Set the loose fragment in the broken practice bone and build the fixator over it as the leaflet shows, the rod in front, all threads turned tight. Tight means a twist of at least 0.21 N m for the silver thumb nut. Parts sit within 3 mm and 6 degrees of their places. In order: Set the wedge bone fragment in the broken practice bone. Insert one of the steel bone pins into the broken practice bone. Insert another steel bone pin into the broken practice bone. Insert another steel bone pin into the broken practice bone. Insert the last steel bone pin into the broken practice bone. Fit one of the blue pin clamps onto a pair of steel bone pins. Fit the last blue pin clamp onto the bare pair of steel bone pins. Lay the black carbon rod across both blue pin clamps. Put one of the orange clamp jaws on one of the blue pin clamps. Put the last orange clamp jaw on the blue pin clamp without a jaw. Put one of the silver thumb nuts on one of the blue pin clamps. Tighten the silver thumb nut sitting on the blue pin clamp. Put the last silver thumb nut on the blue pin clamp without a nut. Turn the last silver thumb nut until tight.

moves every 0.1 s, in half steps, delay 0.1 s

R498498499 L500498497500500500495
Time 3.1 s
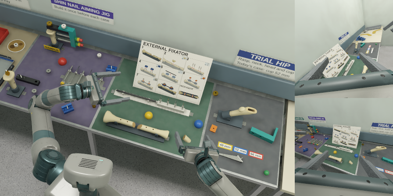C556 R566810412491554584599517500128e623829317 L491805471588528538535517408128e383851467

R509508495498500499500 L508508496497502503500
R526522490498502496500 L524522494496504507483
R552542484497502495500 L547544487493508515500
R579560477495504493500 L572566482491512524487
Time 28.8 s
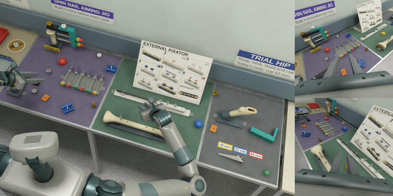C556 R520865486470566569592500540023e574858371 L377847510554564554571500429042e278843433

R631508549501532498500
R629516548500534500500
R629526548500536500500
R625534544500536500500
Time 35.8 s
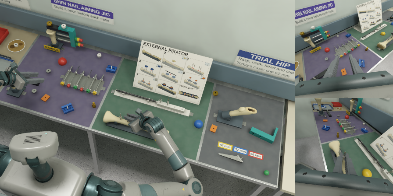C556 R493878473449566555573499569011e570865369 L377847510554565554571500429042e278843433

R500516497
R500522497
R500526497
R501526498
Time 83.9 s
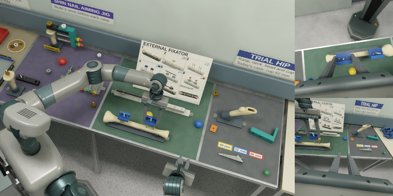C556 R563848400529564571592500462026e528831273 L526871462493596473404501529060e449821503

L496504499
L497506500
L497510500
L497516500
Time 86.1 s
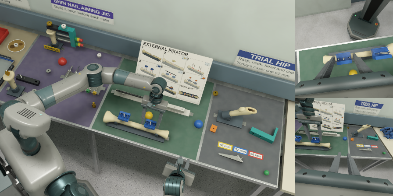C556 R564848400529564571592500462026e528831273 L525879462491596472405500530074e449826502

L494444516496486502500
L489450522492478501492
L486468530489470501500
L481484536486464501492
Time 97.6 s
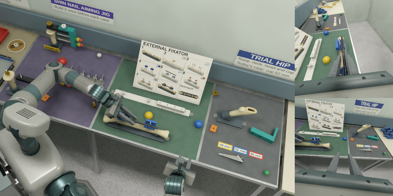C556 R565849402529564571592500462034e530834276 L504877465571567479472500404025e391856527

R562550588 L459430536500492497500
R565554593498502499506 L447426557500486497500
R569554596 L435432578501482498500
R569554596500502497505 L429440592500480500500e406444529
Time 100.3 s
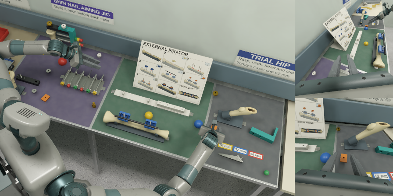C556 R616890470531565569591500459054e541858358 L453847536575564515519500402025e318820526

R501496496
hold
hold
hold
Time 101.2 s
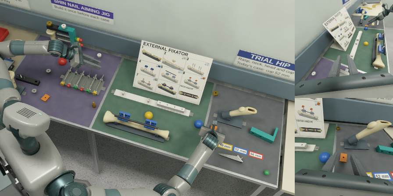C556 R617892470531565569591500459054e541858359 L453847535575564515519500402025e319820526

R505536507
R502524501
R501514498
R500506497
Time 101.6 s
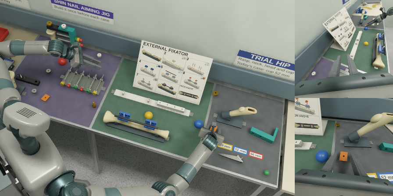C556 R618900472532565569591500458054e539860362 L453847535575564515519500402025e319820526

hold
hold
R498498499500500500460
R498498499500500500460
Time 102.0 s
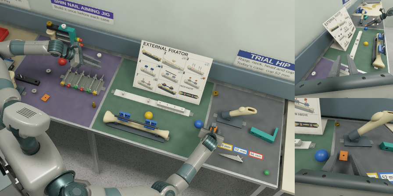C556 R618901472532565569591500458054e539860362 L453847535575564515519500402025e319820526

R500498497500500500461
hold
R498496496
R498486496
R498472499
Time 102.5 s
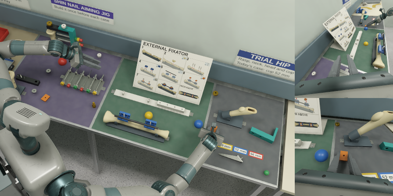C556 R618901472532565569591500458032e539860363 L453847535575564515519500402025e319820526

R498452499
R500438497
R500440497
R500454497
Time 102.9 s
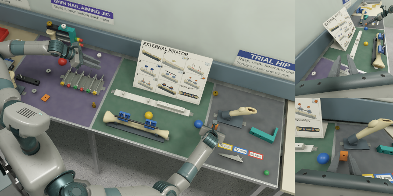C556 R618893472532565569591500458032e540857362 L453847535575564515519500402025e319820526

R498472499
hold
hold
hold
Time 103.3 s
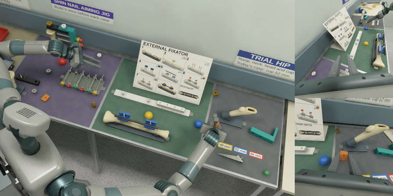C556 R618888472532565569591500458032e542855361 L453847535575564515519500402025e319820526

R485490496
R467480493500498500500
R438466490500496500500
R414456488500494500500
R394452487500492500500
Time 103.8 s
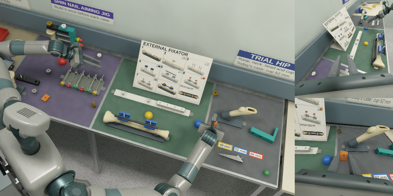C556 R612884471532565569591500459032e542857355 L453847535575564515519500402025e319820526

R382454485500492500500
R375456485
R373460483502494501500
R375460485500494503500
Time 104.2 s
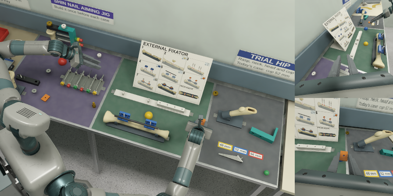C556 R591876469530565570592499462032e542860345 L453847535575564515519500402025e319820526

R374462486500492503500e491516482
R372464485
R371466484500494500500
R373468483500494500500
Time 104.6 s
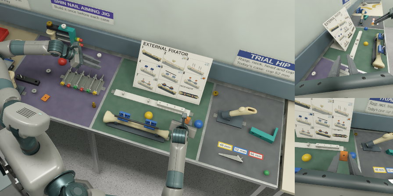C556 R572871467527565571594500465032e540862343 L453847535575564515519500402025e319820526

R373470483499492502500
R371474484499492502500
R369476485499492502500
R377484486500492500500
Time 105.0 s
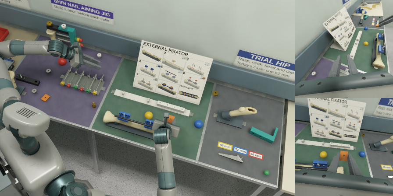C556 R549865464525565572595499468032e539864343 L453847535575564515519500402025e319820526

R387492486
R412504490499494502500
R440512491
R468514494
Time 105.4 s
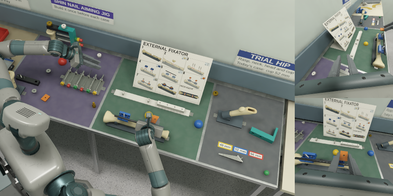C556 R529864462522565573596499471032e538867346 L453847535575564515519500402025e319820526

R487512497
R497508497
hold
hold
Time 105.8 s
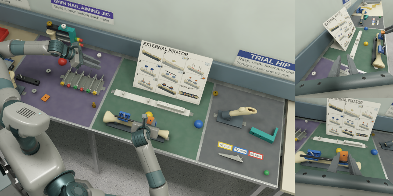C556 R525866462521566572596500472032e536869347 L453847535575564515519500402025e319820526

hold
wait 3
R500500497503498500500
R501502498
R501504498
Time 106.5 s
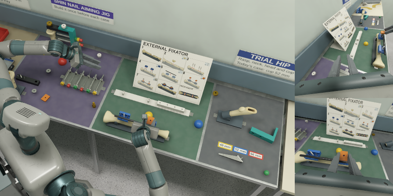C556 R525867462521565573596500473032e536869347 L453847535575564515519500402025e319820526

R501506498
R500512497
R498518496
R498522496
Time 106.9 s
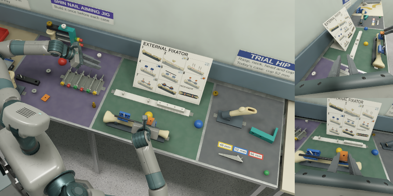C556 R525869462520565573596500473032e536870345 L453847535575564515519500402025e319820526

R500524497
R501518498
R500512497
hold
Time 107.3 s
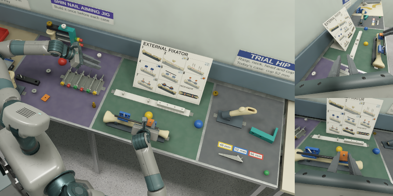C556 R525873462520565573596500473032e534872344 L453847535575564515519500402025e319820526

hold
hold
hold
R500498497500500500515
hold
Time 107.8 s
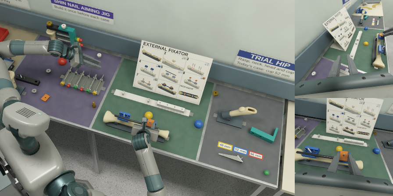C556 R525873462520565573596500473032e534873343 L453847535575564515519500402025e319820526

hold
hold
R500494497
R499488494
R496474489
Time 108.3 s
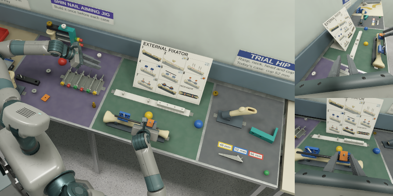C556 R525873462520565573596500473047e534873343 L453847535575564515519500402025e319820526

R494456482
R494434479
R495416481
R497414485
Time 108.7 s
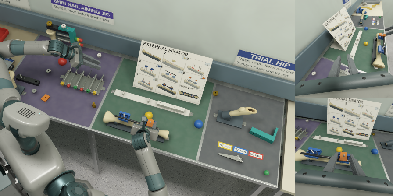C556 R524866460520565573596500473047e536869344 L453847535575564515519500402025e319820526

R496428489
R498452493
R498474496
R500490497
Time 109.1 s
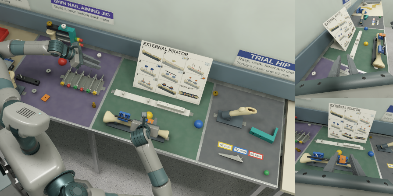C556 R524854458520565573596500473047e540862348 L453847535575564515519500402025e319820526

hold
hold
hold
B499501507
B496503519
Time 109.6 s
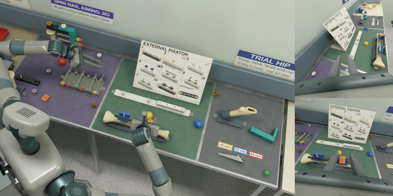C556 R524852458520565573596500473047e541861349 L453847535575564515519500402025e319820526

B492505533
B490507546
B488509556
B486511565
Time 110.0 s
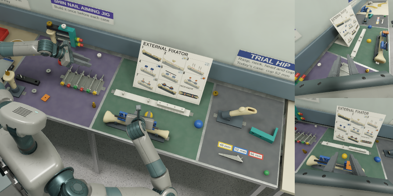C556 R513853469513565575598500482047e539861362 L435847539573564522528500404025e302819518

B484511571
B483511574
B483511575
B484511573
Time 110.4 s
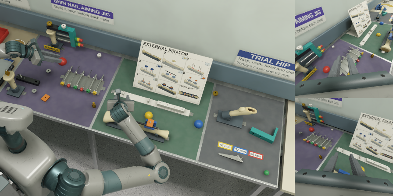C556 R482853491498565576600500503047e530861391 L392848544568564536547500412025e266819495

B485511569
B487510561
B489508551
B491506540
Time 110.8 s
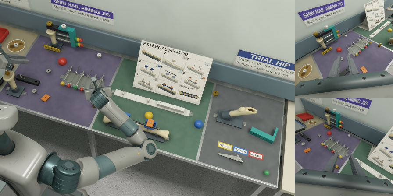C556 R445852507481565574597500525047e513861423 L345847538558564551566500425025e231820460

B494504528
B497502514
hold
hold
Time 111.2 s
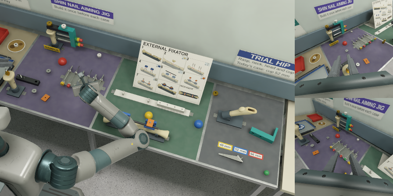C556 R433852509476565572595500532047e508861428 L331847534554564555571500430025e225820451

L501498498
hold
hold
hold
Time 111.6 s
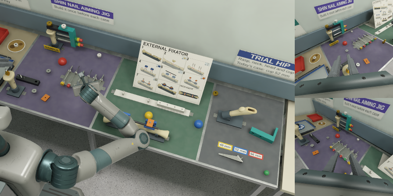C556 R433853510476565572595500532047e508861429 L331847534554564554571500430025e225820451

hold
R487506500500496500500
R469518500500490500507
R436536502500480500500
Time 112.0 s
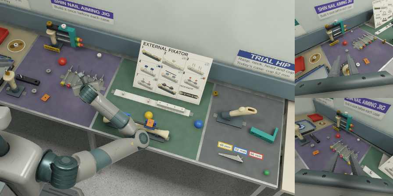C556 R432853510475565572594500533047e508861429 L331847534554564554571500430025e225820451

R414550504500470500510
R394560506500464500500
R386564506502462501505
R381566505502460501500
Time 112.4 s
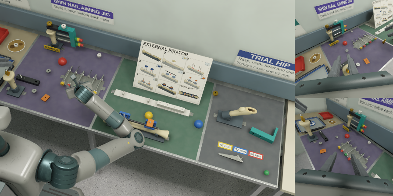C556 R416862511463565566587500549063e502866431 L331847534554564554571500430025e225820451

R382566504500460500500
R382566504500460500500
R382566504500460500500
R384568502502460501500
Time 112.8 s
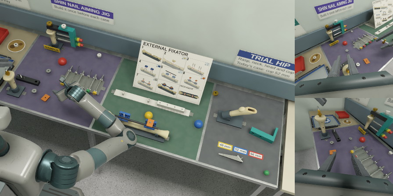C556 R395875512448565555572500569063e492873434 L331847534554564554571500430025e225820451

R388564503500462503500
R402558502500466503500
R418546502500472500500
R446530499500480500500
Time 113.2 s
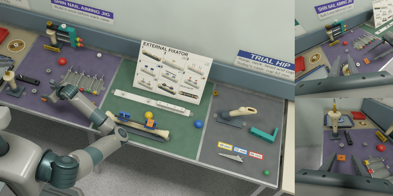C556 R376886513436565541555500584063e482877439 L331847534554564554571500430025e225820451

R467516499
R488506498502496501500
hold
hold
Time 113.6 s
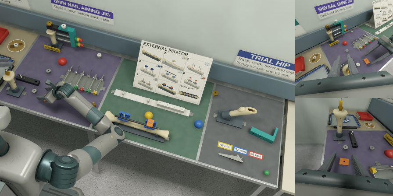C556 R370890514434565537549500587063e477878441 L331847534554564554571500430025e225820451

hold
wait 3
R503506500
R503516503
R503532505500502500500
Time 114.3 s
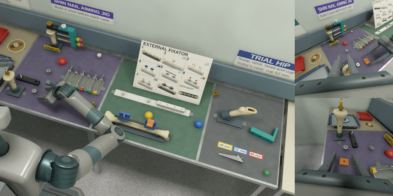C556 R370890514434565537549500587063e477878441 L331847534554564554571500430025e225820451

R504544508
R502546507500504500500
R502538504
R502524501
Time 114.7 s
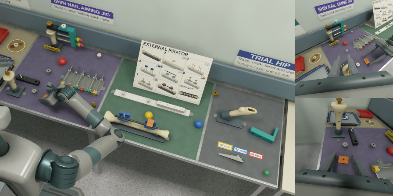C556 R370897515434565538550500587063e476881438 L331847534554564554571500430025e225820451

R503514500
R501506498
hold
hold
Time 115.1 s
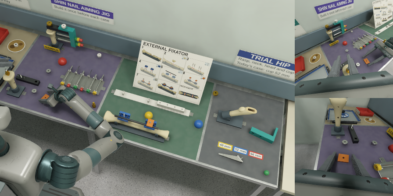C556 R370901516434565538550500586063e476883437 L331847534554564554571500430025e225820451

R501498498500500500460
R501498498500500500460
R501498498500500500460
R501496498500500500490
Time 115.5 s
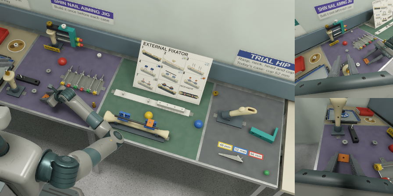C556 R370901516434565538551500586043e476883437 L331847534554564554571500430025e225820451

R501494498500500500490
R501486498500500500490
R501472496
R501454496
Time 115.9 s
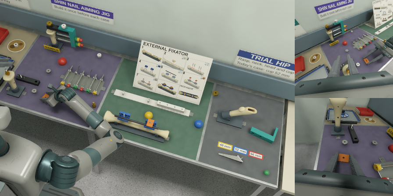C556 R370900516434565538551500586043e476882437 L331847534554564554571500430025e225820451

R501440496
R501442498
R501454498
R500472497
